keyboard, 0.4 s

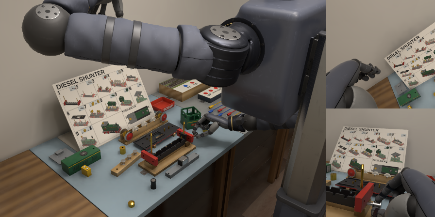R 140 716 1100, -73 66 -15, -59 -50 63, 1, tips 15 35 124, 16 58 126, 7 44 67, -10 42 59, -21 40 54. L -156 243 935, 0 100 0, 75 0 -66, 96, tips 15 12 123, 21 -106 124, 4 -106 125, -13 -107 122, -28 -104 102. Base. Camera 774, 0 48 88, 100 0 0

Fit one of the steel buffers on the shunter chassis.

R> a3 s1 x1
